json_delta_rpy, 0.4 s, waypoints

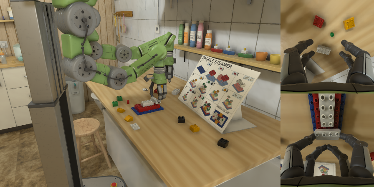R 439 67 914, -1 0 -100, -32 95 0, 56, tips 18 -35 146, 18 37 146, -18 3 147, -18 -6 146. L 547 296 956, 0 0 -100, 39 92 0, 74, tips 19 45 147, 18 -45 147, -18 -45 147, -18 45 147. Base. Camera 221 -983 1360, 10 93 -36, 99 -11 -2

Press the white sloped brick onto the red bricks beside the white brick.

{"right": {"position": {"x": -4.3, "y": -1.8, "z": -2.4}, "rotation": {"roll": -0.1, "pitch": 0.1, "yaw": -0.6}, "grip": 0.33, "thumb": {"thumb_x": 0.0, "thumb_y": 34.4, "thumb_z": -12.1}, "index": {"index_x": 0.0, "index_y": -50.2, "index_z": -21.0}, "middle": {"middle_x": 0.0, "middle_y": -43.1, "middle_z": -36.0}, "ring": {"ring_x": 0.0, "ring_y": 42.5, "ring_z": -33.8}}, "left": {"position": {"x": 0.0, "y": 0.0, "z": -0.1}, "thumb": {"thumb_x": 0.0, "thumb_y": 0.2, "thumb_z": 0.0}, "index": {"index_x": 0.0, "index_y": 0.4, "index_z": 0.2}, "middle": {"middle_x": 0.0, "middle_y": 0.1, "middle_z": 0.3}, "ring": {"ring_x": 0.0, "ring_y": 0.2, "ring_z": 0.3}}, "base": {"forward": -0.1, "left": 0.0, "turn_left": 0.0}}
